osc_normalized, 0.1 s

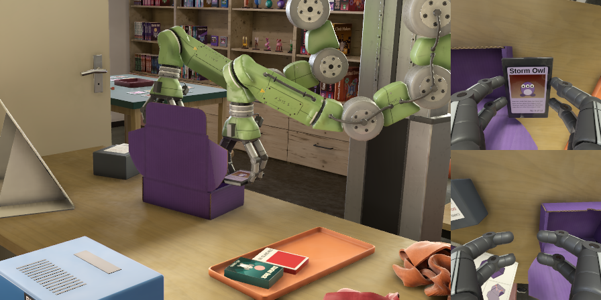R 428 -413 931, 20 6 -98, -30 95 0, 30, tips 18 -23 130, 18 23 130, -18 23 131, -18 -23 130. L 390 -99 870, -1 1 -100, -25 97 1, 67, tips 19 44 146, 18 -40 146, -18 -37 146, -18 45 146. Base. Camera 1305 1013 1283, -60 -77 -24, -79 61 2

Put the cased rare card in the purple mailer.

[0.000, 0.000, 0.000, 0.000, 0.000, 0.000, 0.52, 0.000, 0.000, 0.000, 0.000, 0.000, 0.000, 0.000, 0.000, 0.000, 0.000, 0.000, 0.000, 0.048, -0.131, -0.002, 0.004, 0.001, 0.014, 0.16, 0.000, 0.000, 0.000, 0.000, 0.000, 0.000, 0.000, 0.000, 0.000, 0.000, 0.000, 0.000, 0.000, 0.000, 0.000]
